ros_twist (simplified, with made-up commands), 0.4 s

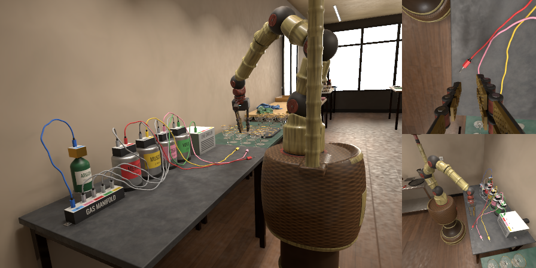R 410 -324 963, -1 -25 -97, 99 10 -4, 28. Base. Camera -141 1105 1265, 50 -84 -21, -87 -50 -6

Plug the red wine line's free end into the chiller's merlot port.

twist: {linear: {x: -0.006, y: -0.064, z: -0.176}, angular: {x: 0.35, y: -0.24, z: -1.10}}
gripper: {position: 0.028}
cmd_vel: {linear: {x: 0.000, y: 0.000}, angular: {z: 0.000}}
